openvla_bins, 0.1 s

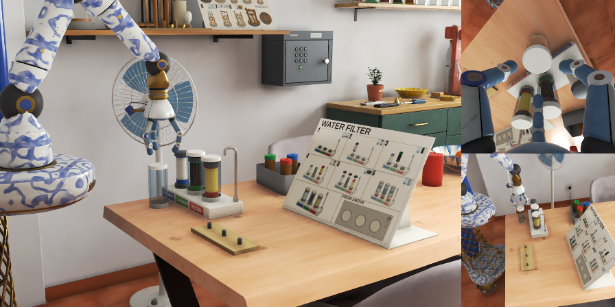R -213 -17 1746, 1 98 19, 57 -16 81, 71, tips 0 -43 147, 38 21 147, -37 22 147. Base. Camera 519, 0 -98 -20

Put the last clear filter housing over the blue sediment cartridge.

125 133 128 127 85 119 127 128 128 128 128 128 128 128 128 128 128 128 128
